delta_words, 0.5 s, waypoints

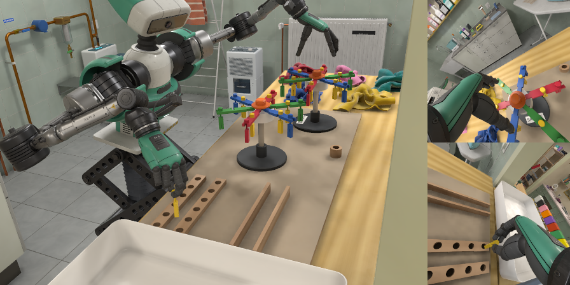R -124 507 803, 0 100 -1, 63 0 -77, 7, tips 15 36 124, 24 57 126, 6 59 125, -9 41 61, -22 40 55. L 324 374 1401, 0 100 -1, -97 0 25, 96, tips 15 12 123, 21 -106 124, 4 -106 125, -13 -107 122, -28 -104 102. Base. Camera 640, -3 44 90, 100 7 0

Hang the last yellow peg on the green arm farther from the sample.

R right 9 up 137 away 133 ccw 31 close 7t500503499i500498499m500499500r500500500l500500500 L right 0
